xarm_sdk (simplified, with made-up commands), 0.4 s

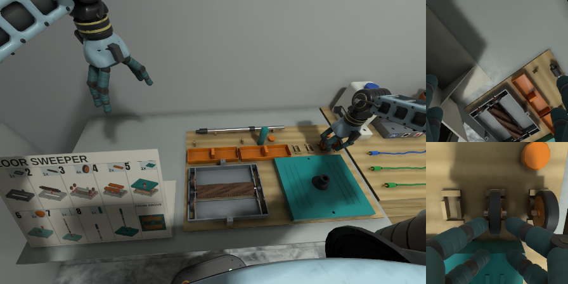R 410 -579 62, 0 0 -100, -20 -98 0, 16, tips 19 -17 131, 19 16 131, -19 17 131, -19 -15 131. L 558 98 340, 0 0 -100, 64 -77 0, 112, tips 19 66 131, 19 -66 131, -19 -66 131, -19 66 131. Base. Camera 127 -22 622, 59 -16 -79, -26 -97 0
right.set_servo_cartesian([409.6, -579.4, 62.2, 179.9, -0.1, -11.5])
right.set_gripper_position(123)
right.move_thumb(18.6, -16.5, 130.7)
right.move_index(18.6, 15.8, 130.9)
right.move_middle(-18.6, 16.9, 130.8)
right.move_ring(-18.6, -15.3, 131.0)
left.set_servo_cartesian([558.2, 97.5, 339.8, -179.9, 0.0, 40.1])
left.set_gripper_position(850)
left.move_thumb(18.6, 66.1, 131.0)
left.move_index(18.6, -66.1, 131.0)
left.move_middle(-18.6, -66.1, 131.0)
left.move_ring(-18.6, 66.1, 131.0)
base.move(0.0, 0.0, 0.0)

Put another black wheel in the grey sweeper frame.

right.set_servo_cartesian([409.5, -579.8, 58.5, 179.9, -0.1, -11.5])
right.set_gripper_position(46)
right.move_thumb(18.6, -12.9, 130.7)
right.move_index(18.6, 10.8, 130.9)
right.move_middle(-18.6, 10.8, 130.8)
right.move_ring(-18.6, -7.7, 131.0)
left.set_servo_cartesian([557.9, 97.5, 340.0, -179.9, 0.0, 40.1])
base.move(-0.1, -0.1, 0.0)
